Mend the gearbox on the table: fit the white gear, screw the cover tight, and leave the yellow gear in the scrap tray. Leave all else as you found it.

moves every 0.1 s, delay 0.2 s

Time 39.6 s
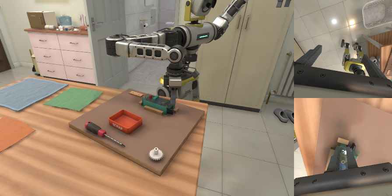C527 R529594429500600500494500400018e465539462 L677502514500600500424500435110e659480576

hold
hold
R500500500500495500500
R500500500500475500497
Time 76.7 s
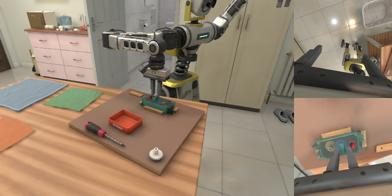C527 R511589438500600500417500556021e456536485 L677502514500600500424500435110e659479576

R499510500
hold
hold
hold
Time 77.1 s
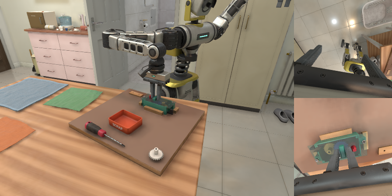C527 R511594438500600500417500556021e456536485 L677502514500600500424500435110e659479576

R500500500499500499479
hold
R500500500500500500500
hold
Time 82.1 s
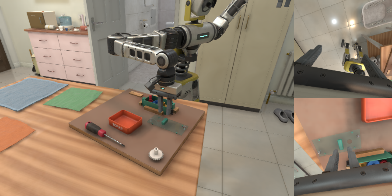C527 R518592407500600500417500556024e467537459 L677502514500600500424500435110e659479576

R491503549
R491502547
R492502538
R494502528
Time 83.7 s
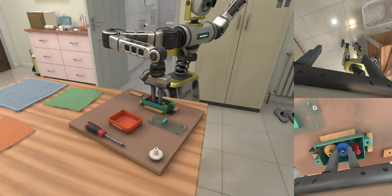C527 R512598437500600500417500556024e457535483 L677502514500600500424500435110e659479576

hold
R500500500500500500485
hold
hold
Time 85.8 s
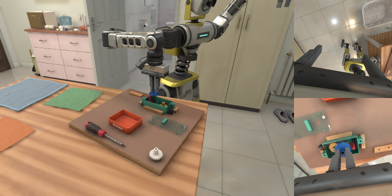C527 R507583432501600500417500556013e457535483 L677502514500600500424500435110e660479576

R480508479e502502494
R488516487e500504498
R494524493
R498530498
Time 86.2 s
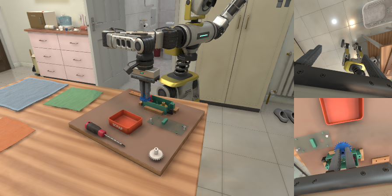C527 R498585422500600501417500556013e457535481 L677502514500600500424500435110e659479576

R500533500
R500526500
R500517500
R500508500
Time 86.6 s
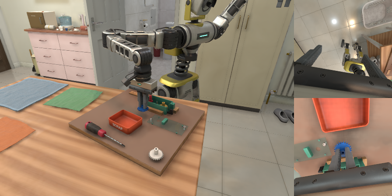C527 R496597420500600500417500556013e457535481 L677502514500600500424500435110e659479576

hold
hold
R500500500500500500510
hold
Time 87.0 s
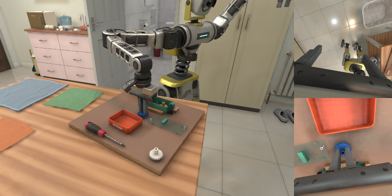C527 R496601420500600500417500556013e457535480 L677502514500600500424500435110e659479576

hold
hold
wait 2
R500490500
R501480501e499503503
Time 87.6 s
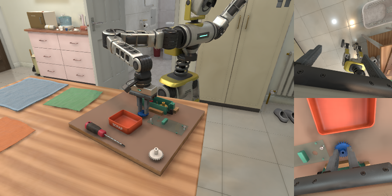C527 R496601420500600500417500556023e457535480 L677502514500600500424500435110e659479576

R505477503
R510481505
R519489509
R528496514
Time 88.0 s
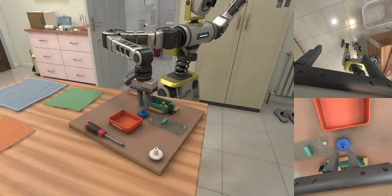C527 R498593422500600500417500556023e457535481 L677502514500600500424500435110e659479576

R536501519
R540503521e504504485
R535503518
R525502513
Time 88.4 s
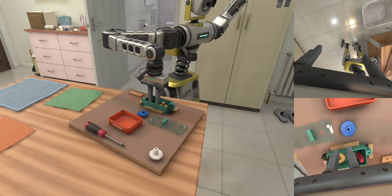C527 R512592429499600500417500556023e458535476 L677502514500600500424500435110e659479576

R513501508
hold
hold
R500500499
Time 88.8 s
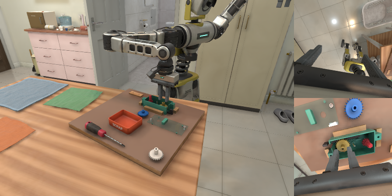C527 R519593433499600500417500556023e460536473 L677502514500600500424500435110e659479576

R500501499
R500508499
R499515500
R499516500
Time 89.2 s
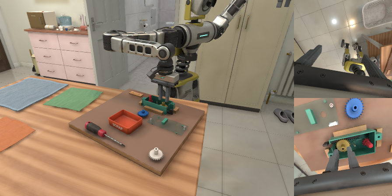C527 R519593432500600500417500556023e460536473 L677502514500600500424500435110e659479576

R500512500
R500507500
hold
hold
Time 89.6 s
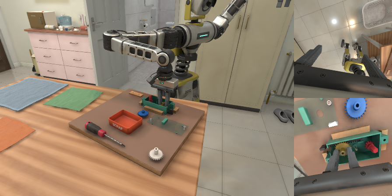C527 R519599432500600500417500556023e460535472 L677502514500600500424500435110e659479576

hold
R500500500500500500486
hold
hold
hold
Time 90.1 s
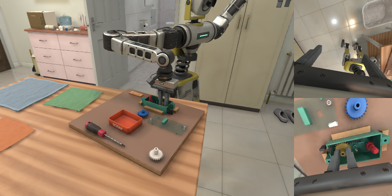C527 R519600432500600500417500556013e460535472 L677502514500600500424500435110e659479576

hold
R500500500500500500496
R500500500500500500504
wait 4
R500495500
R500490500
R500484500
R500479500
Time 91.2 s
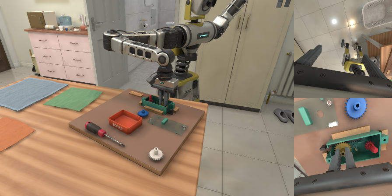C527 R519598432500600500417500556013e460535472 L677502514500600500424500435110e659479576

R498477498
R494478496e499503503
R486484491e497503507
R477491486e497502509
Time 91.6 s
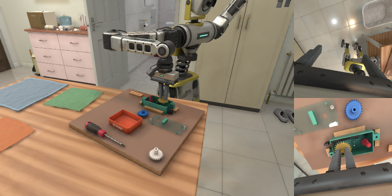C527 R518588431500600500417500556013e459535473 L677502514500600500424500435110e659479576

R468497480e496501511
R461500475500501500500e497499510
R457501473e498499507
R456500472e499501503
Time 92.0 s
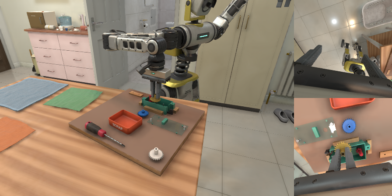C527 R508586425500600500417500556013e458536477 L677502514500600500424500435110e659479576

R456500472
R458501473
R465501477
R473503483
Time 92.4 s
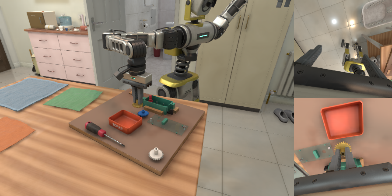C527 R489586413501600501417500556013e458536478 L677502514500600500424500435110e659479576

R483508489
R490512493
R496509497
R499503499
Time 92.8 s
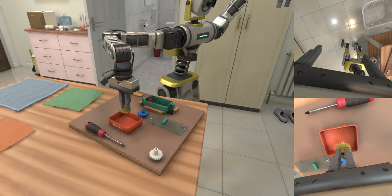C527 R478589406500600500417500556013e459535476 L677502514500600500424500435110e659479576

hold
R500500500
R500501499
R500504494
R501508489e504504488
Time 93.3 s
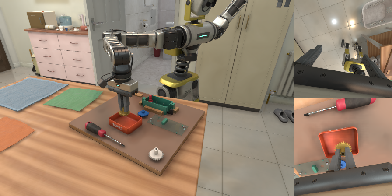C527 R478590406500600500417500556013e459535476 L677502514500600500424500435110e659479576

R501515491e503505491
R500520496
R500518499
R500513500
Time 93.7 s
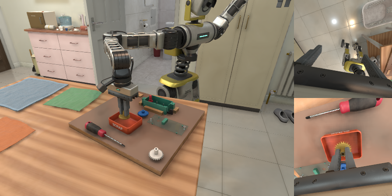C527 R478594403500600501417500556013e460536473 L677502514500600500424500435110e659479576

R501507500
hold
hold
hold
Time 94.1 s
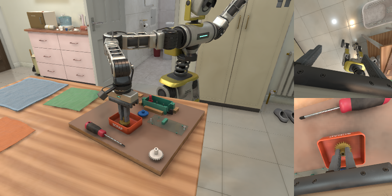C527 R478599403500600500417500556013e460536472 L677502514500600500424500435110e659479576

R500501500500500500510
hold
hold
hold
hold
